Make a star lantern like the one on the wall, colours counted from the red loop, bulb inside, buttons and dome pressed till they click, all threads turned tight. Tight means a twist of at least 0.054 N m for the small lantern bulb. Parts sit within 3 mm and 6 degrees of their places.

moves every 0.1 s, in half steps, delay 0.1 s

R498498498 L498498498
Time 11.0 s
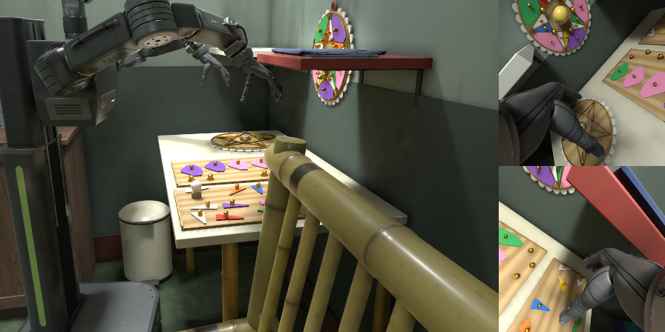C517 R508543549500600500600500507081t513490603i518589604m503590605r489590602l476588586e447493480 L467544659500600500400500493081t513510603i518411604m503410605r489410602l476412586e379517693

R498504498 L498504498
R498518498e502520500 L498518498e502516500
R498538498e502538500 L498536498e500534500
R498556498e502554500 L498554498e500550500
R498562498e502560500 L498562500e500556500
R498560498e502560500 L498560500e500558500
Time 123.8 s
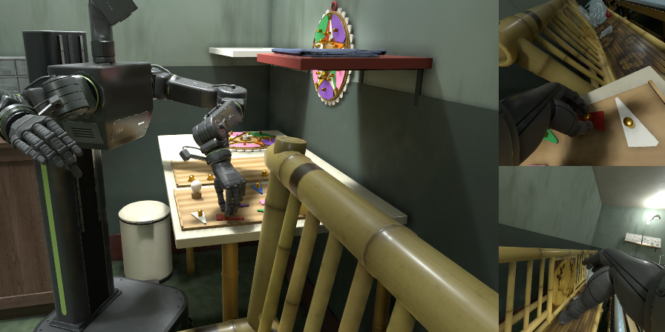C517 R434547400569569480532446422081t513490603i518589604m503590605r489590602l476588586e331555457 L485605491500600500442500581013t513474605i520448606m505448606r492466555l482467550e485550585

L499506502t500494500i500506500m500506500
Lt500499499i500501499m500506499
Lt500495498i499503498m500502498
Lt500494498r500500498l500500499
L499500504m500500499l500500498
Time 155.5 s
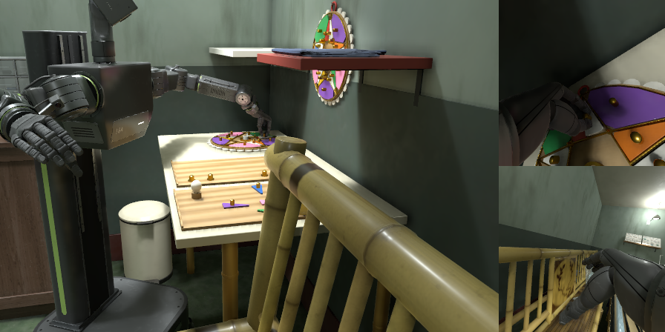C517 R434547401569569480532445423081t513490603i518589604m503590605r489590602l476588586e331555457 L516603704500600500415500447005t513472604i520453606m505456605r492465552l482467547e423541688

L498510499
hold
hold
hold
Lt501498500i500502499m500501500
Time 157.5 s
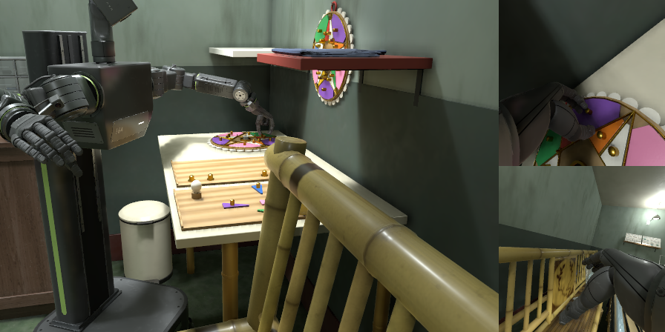C517 R434547401569569480532445423081t513490603i518589604m503590605r489590602l476588586e331555457 L516597682500600501404500471030t512482605i520440605m505439606r491466555l482467549e421541689

L498500317498564499500
L498500317497564501500
L498500317497564501500
L498500317499566502500
L497500317499566502500
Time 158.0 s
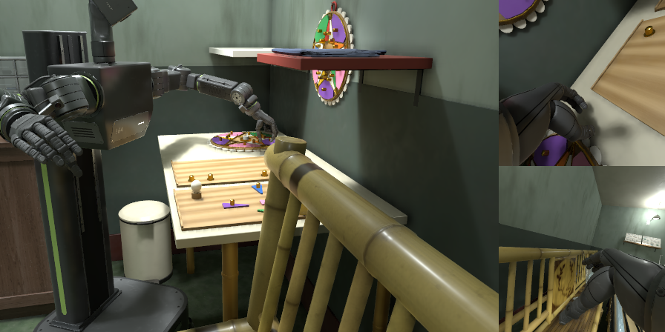C517 R434547401569569480532445422081t513490603i518589604m503590605r489590602l476588586e331555457 L517596650500600500400500509030t512482605i520439605m505439606r491466556l482467549e428540688

L497500317498566499500
L498500317498566499500
L498500319497564501500
Re500498500 L498500317497564501500e620494436
L497500317497564501500e623492422
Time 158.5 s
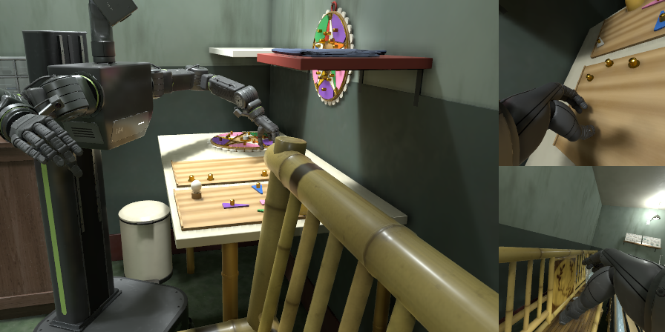C517 R434547400569569480532445422081t513490603i518589604m503590605r489590602l476588586e331555457 L517597614500600501414500551030t512482605i520439605m505439606r491466556l482467549e447540681

L497498317498566499500e623490410
L496498318498566499500e619492398
L498498319498564499500
L498498319498564499500
L498500317498564499500
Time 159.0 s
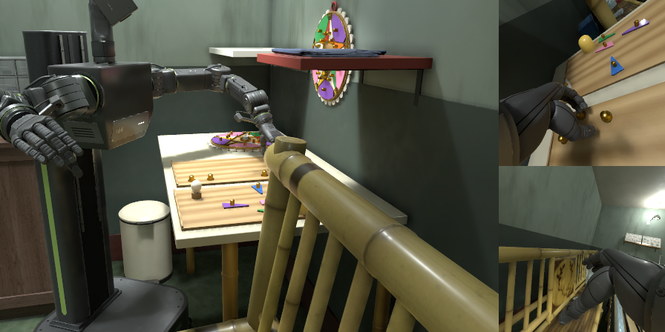C517 R434547400569569480532445422081t513490603i518589604m503590605r489590602l476588586e331555457 L517597579499600501444499583030t512482605i520439605m505439606r491466556l482467549e471538664

L497500317498564499500
L497498317498564499500e572516337
L497498317498564499500e557522327
Re501500498 L497498317496564499500e539526317
L497498317496564499500
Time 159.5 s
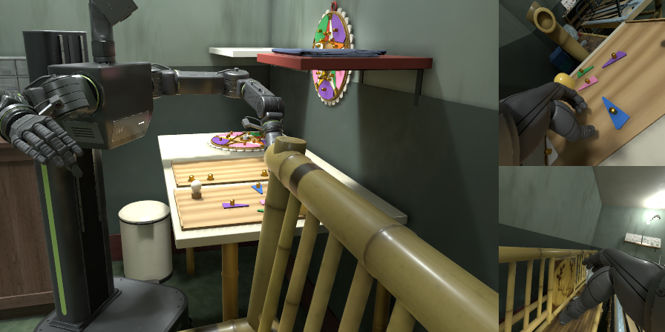C517 R434547400569569480532446422081t513490603i518589604m503590605r489590602l476588586e331554457 L517597543499600502484498599030t512482605i520439605m505439606r491466556l482467549e488541634

L497500321496562499500
L496500329496560499500
L495506358496550499500
L493514394496538499500
L493518436
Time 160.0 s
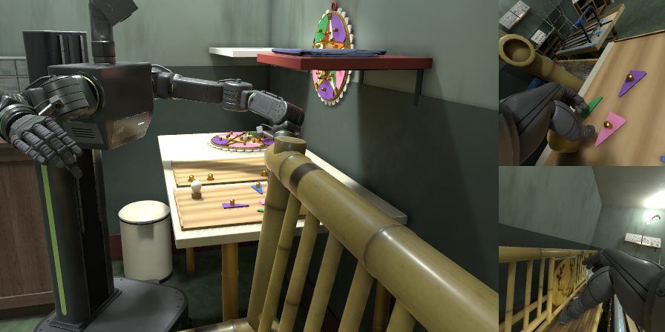C517 R434547400569569480532446422081t513490603i518589604m503590605r489590602l476588586e331555457 L517597507499600501528499596030t512482605i520439605m505439606r491466556l482467549e486548588

L494516468499512497500
L496512488
hold
L498504499
hold
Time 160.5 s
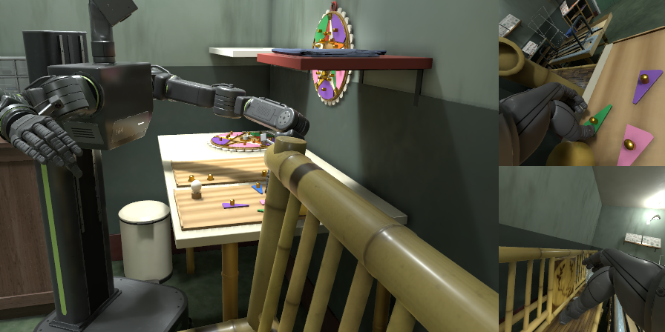C517 R434547400569569480532446422081t513490603i518589604m503590605r489590602l476588586e331555457 L516600501500600500535500593030t512482605i520439605m505439606r491466556l482467549e483549580

hold
hold
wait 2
L498498506
hold
hold
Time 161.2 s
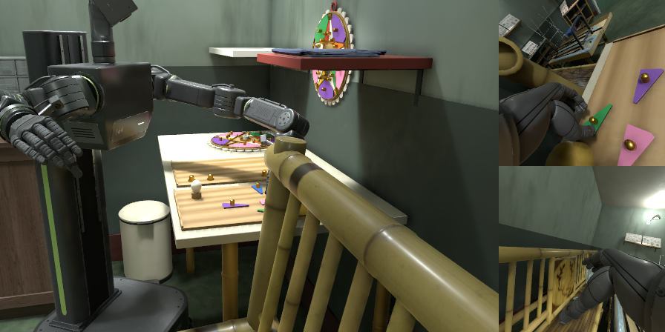C517 R434547400569569480532446422081t513490603i518589604m503590605r489590602l476588586e331555457 L516600501500600500535500594030t512482605i520439605m505439606r491466556l482467549e483550581

hold
L497498503
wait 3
L497506501t500494500i500505500m500506500
L497514501
L497524501499502502500t500494500i500505500m500506500
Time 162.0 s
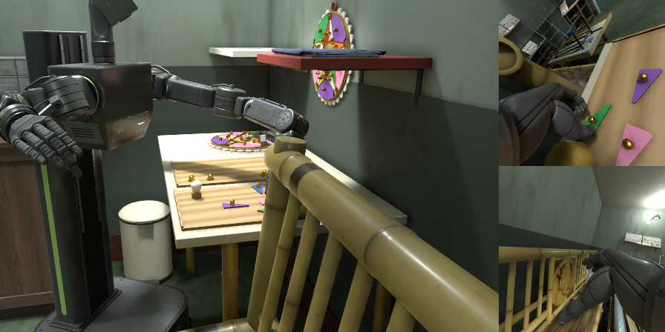C517 R434547400569569480532446422081t513490603i518589604m503590605r489590602l476588586e331555457 L516601501500600500535500594025t513480605i520442605m505442606r491466556l482467549e484550581

L497528501t500495500i500505500m500506500
L499526502t500496500i500505500m500506500
L499520502t500495500i500505500m500506500
Lt500495500i500505500m500506500
L497504503t500495500i500505500m500506500
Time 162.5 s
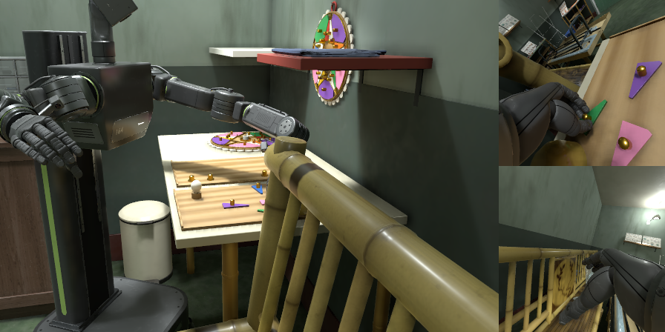C517 R434547400569569480532446422081t513490603i518589604m503590605r489590602l476588586e331555457 L516606501499600500536500593008t513472605i520450606m505452606r491466556l482467549e482553579

Lt500499500i500506500m500506500
L499502504t500497499i500504500m500502499
Lt500493498i500502499m500502498r500500499
L499500504r500500498l501500499
L499490504r500500497l501500498
L497478508i499501499
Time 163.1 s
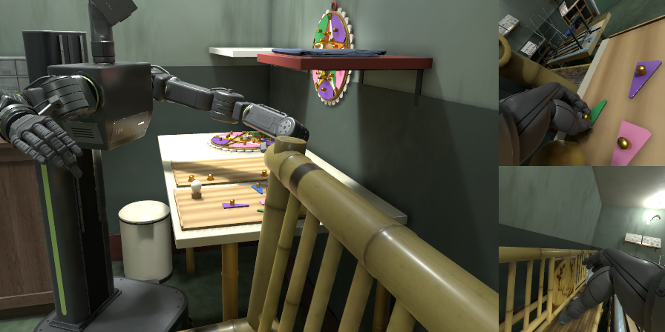C517 R434547400569569480532446422081t513490603i518589604m503590605r489590602l476588586e331555457 L516606501499600500536500593005t513472605i520453606m505455605r491466555l482467549e482553579

L494456528500496500500e526474554
L491440556500492500500e541464595
L482446600500486500500e547466650
L474460639500480500500e541468686
L469478667499476502500e523474705
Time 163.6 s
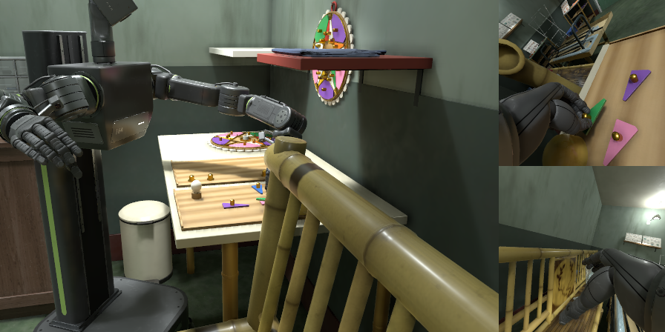C517 R434547400569569480532446422081t513490603i518589604m503590605r489590602l476588586e331555457 L516598507500600500533500594005t513471605i520452605m505454606r491466553l482467547e488548592

L464490680499474502500
L462496686499474502500
L463498689501474503500
L464498689501474504500e437488686
Re502498501 L465498689501474504500e424486675
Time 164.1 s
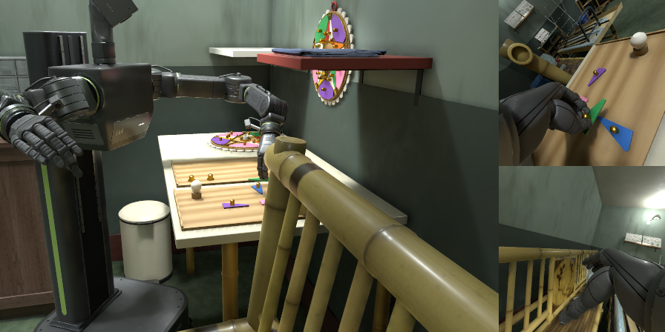C517 R434547400569569480532446422081t513490603i518589604m503590605r489590602l476588586e331555457 L509596545501600500514500599005t513471605i520452605m505454606r491466553l482467547e486544640

L465500689501474503500e403488667
L465502689501474503500e388492656
L464500687501474503500e376490641
L466500687501474503500
L466500687501474503500
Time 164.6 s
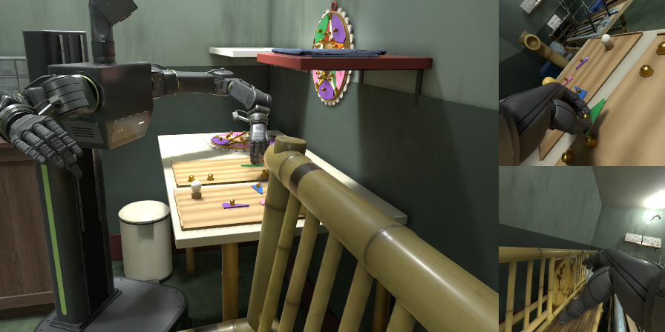C517 R434547400569569480532446422081t513490603i518589604m503590605r489590602l476588586e331555457 L503596581500600499496501600005t513471605i520452605m505454606r491466553l482467547e464541671

L466500687502474501500
L466500687502474501500
L466498687502474501500
L465500689501474503500
L466498687501474503500e361488534
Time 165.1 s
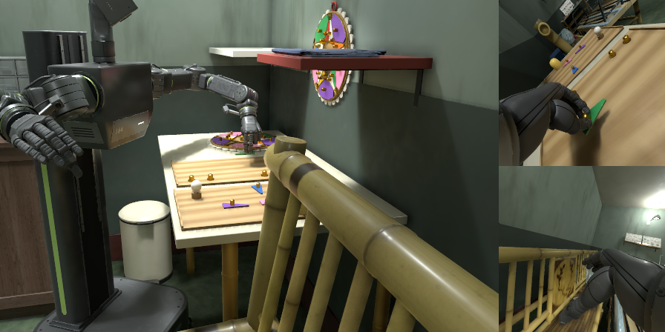C517 R434547400569569480532445423081t513490603i518589604m503590605r489590602l476588586e331555457 L498596614501600499480501598005t513471605i520452605m505454606r491466553l482467547e439539685

L465500689502472501500e372494521
L466500687502472501500e386500511
L466500687502472501500
L467500685502474501500
L467500679502474501500
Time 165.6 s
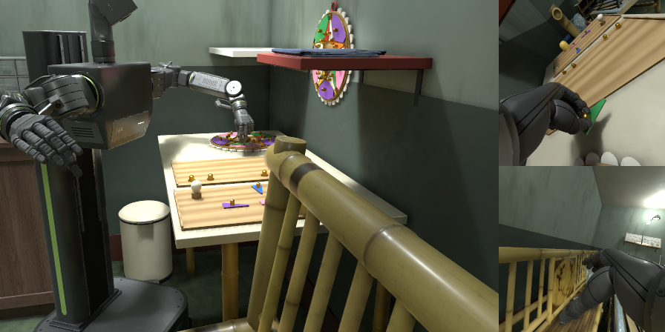C517 R434547401569569480532445423081t513490603i518589604m503590605r489590602l476588586e331555457 L491596654500600499461501592005t513471605i520452605m505454606r491466553l482467547e411538689

L470500665502476501500
L476500629502482501500
L483502591502488501500
L490508552
L495514526
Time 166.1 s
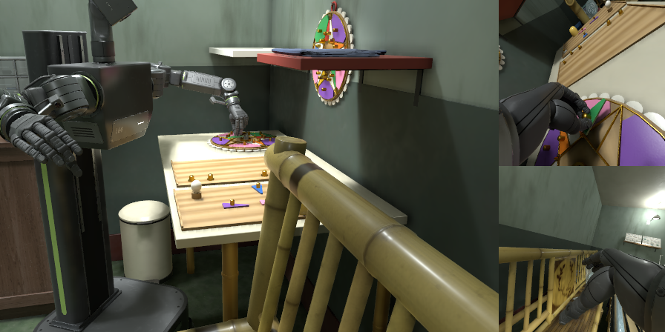C517 R434547401569569480532445423081t513490603i518589604m503590605r489590602l476588586e331555457 L486596681500600499449501586005t513471605i520452605m505454606r491466553l482467547e406538689

L499516510500498500500
L499516504
L500512500
hold
hold
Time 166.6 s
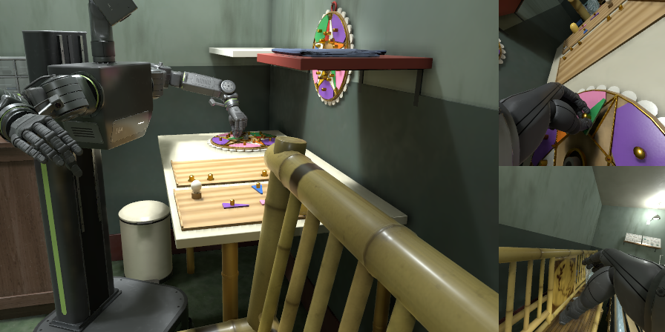C517 R434547401569569480532445423081t513490603i518589604m503590605r489590602l476588586e331555457 L486599683500600499448501586005t513471605i520452605m505454606r491466553l482467547e406538689

hold
L500500500
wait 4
L501500498
hold
hold
L501500498
hold
hold
hold
L500508500500504500500
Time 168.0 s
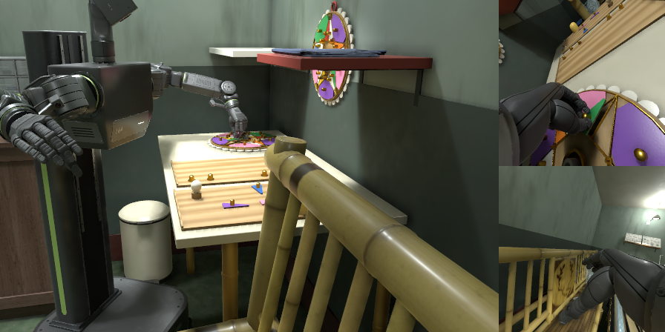C517 R434547401569569480532445423081t513490603i518589604m503590605r489590602l476588586e331555457 L486600683500600500448500585005t513471605i520452605m505454606r491466553l482467547e407538689

L502516501500506500500
L502522501500508500500
L502522501
L500520500
L500514500
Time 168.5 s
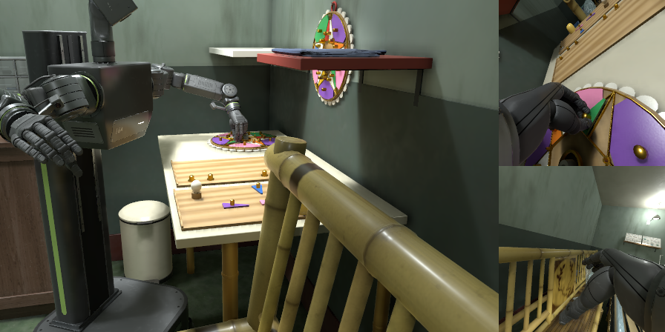C517 R434547401569569480532445423081t513490603i518589604m503590605r489590602l476588586e331555457 L486603683500600499451501587005t513471605i520452605m505454606r491466553l482467547e408539689

L500510500
hold
hold
hold
Lt501496499m500502500r500499499
L500500500t500499500i500501500m500501500r500500499
